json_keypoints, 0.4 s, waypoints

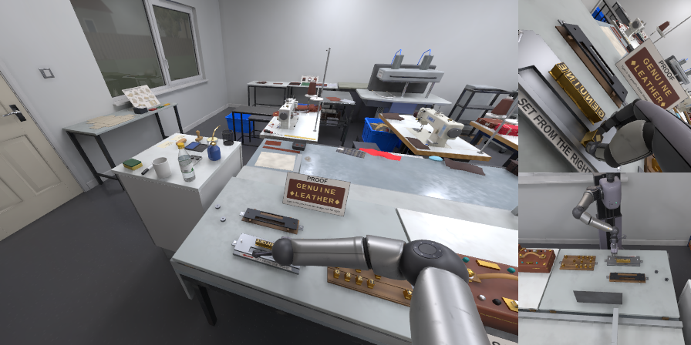R 521 -91 38, 0 -1 -100, 95 -30 0, 6, tips 14 25 105, 14 49 106, 5 38 53, -9 37 46. Base. Camera 140 -2 671, 82 0 -57, 0 -100 0
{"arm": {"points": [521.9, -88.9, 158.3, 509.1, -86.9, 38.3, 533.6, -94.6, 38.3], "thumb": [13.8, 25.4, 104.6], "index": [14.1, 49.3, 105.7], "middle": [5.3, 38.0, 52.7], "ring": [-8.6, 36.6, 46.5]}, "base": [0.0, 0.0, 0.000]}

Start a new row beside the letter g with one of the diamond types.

{"arm": {"points": [521.7, -89.2, 158.2, 511.6, -88.0, 38.2, 530.7, -94.1, 38.2], "thumb": [14.9, 33.1, 102.4], "index": [14.7, 42.0, 103.0], "middle": [5.3, 38.1, 52.6], "ring": [-8.6, 36.6, 46.4]}, "base": [0.1, 0.3, 0.001]}
